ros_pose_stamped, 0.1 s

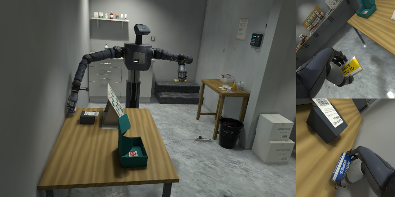R 530 -649 67, 0 -21 -98, 100 -2 0, 95, tips 15 -9 124, 21 102 125, 4 100 125, -12 94 121, -28 106 101. L 560 300 343, 0 0 -100, -98 18 0, 45, tips 15 -13 124, 21 -73 125, 4 -73 125, -12 -73 121, -28 -70 109. Base. Camera 2442 -503 861, -91 25 -34, 24 97 8
right_pose: {position: {x: 0.5303, y: -0.6493, z: 0.0666}, orientation: {x: 0.711, y: 0.695, z: -0.075, w: 0.074}}
right_gripper: {position: 0.0955}
right_thumb: {thumb_x: 0.0149, thumb_y: -0.0094, thumb_z: 0.1239}
right_index: {index_x: 0.0208, index_y: 0.1019, index_z: 0.1255}
right_middle: {middle_x: 0.0038, middle_y: 0.1003, middle_z: 0.1249}
right_ring: {ring_x: -0.0123, ring_y: 0.0945, ring_z: 0.1213}
right_little: {little_x: -0.0281, little_y: 0.1058, little_z: 0.1007}
left_pose: {position: {x: 0.5600, y: 0.3000, z: 0.3433}, orientation: {x: -0.641, y: 0.768, z: 0.000, w: 0.001}}
left_gripper: {position: 0.0449}
left_thumb: {thumb_x: 0.0155, thumb_y: -0.0133, thumb_z: 0.1244}
left_index: {index_x: 0.0210, index_y: -0.0733, index_z: 0.1254}
left_middle: {middle_x: 0.0042, middle_y: -0.0731, middle_z: 0.1246}
left_ring: {ring_x: -0.0122, ring_y: -0.0734, ring_z: 0.1213}
left_little: {little_x: -0.0277, little_y: -0.0704, little_z: 0.1090}
base: {forward: 0.0000, left: 0.0000, turn_left: 0.000}

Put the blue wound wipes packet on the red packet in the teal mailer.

right_pose: {position: {x: 0.5133, y: -0.6249, z: 0.0984}, orientation: {x: 0.684, y: 0.722, z: -0.072, w: 0.077}}
right_gripper: {position: 0.0808}
right_thumb: {thumb_x: 0.0151, thumb_y: 0.0076, thumb_z: 0.1270}
right_index: {index_x: 0.0207, index_y: 0.0953, index_z: 0.1272}
right_middle: {middle_x: 0.0038, middle_y: 0.0945, middle_z: 0.1251}
right_ring: {ring_x: -0.0123, ring_y: 0.0950, ring_z: 0.1213}
right_little: {little_x: -0.0280, little_y: 0.1059, little_z: 0.1007}
left_pose: {position: {x: 0.5597, y: 0.3004, z: 0.3434}, orientation: {x: -0.641, y: 0.768, z: 0.000, w: 0.001}}
left_gripper: {position: 0.0304}
left_thumb: {thumb_x: 0.0159, thumb_y: -0.0261, thumb_z: 0.1232}
left_index: {index_x: 0.0211, index_y: -0.0677, index_z: 0.1246}
left_middle: {middle_x: 0.0045, middle_y: -0.0683, middle_z: 0.1230}
left_ring: {ring_x: -0.0126, ring_y: -0.0718, ring_z: 0.1211}
left_little: {little_x: -0.0276, little_y: -0.0706, little_z: 0.1090}
